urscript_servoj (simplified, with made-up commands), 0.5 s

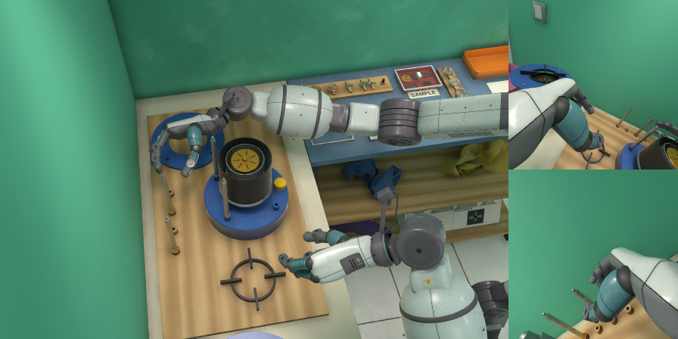R joints 73 27 -12 53 92 -46 15, 1019 -331 959, 31 92 -26, 95 -32 -1, 52, tips 21 17 154, 29 89 155, 6 91 154. L joints 67 20 -39 126 7 -95 104, 735 -14 1078, 49 -59 -65, -77 -64 0, 31, tips 21 -23 153, 22 -94 155, 9 -55 93. Torso joints 441. Base. Camera 852 490 2049, -3 -59 -81, -100 7 -1
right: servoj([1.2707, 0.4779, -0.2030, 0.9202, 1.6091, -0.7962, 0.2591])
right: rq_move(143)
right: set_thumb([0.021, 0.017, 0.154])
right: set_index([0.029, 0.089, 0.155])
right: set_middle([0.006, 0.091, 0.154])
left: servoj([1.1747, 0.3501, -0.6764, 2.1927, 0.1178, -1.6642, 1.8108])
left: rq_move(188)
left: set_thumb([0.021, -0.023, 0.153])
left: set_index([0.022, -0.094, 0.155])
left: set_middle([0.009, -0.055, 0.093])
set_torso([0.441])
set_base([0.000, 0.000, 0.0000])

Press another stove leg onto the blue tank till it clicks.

right: servoj([1.2733, 0.4598, -0.1875, 0.8866, 1.6332, -0.8058, 0.2129])
right: rq_move(182)
right: set_thumb([0.022, 0.029, 0.153])
right: set_index([0.029, 0.083, 0.154])
right: set_middle([0.006, 0.086, 0.154])
left: servoj([1.1735, 0.3507, -0.6756, 2.1924, 0.1190, -1.6618, 1.8109])
left: set_thumb([0.021, -0.022, 0.153])
set_base([0.000, 0.000, -0.0002])
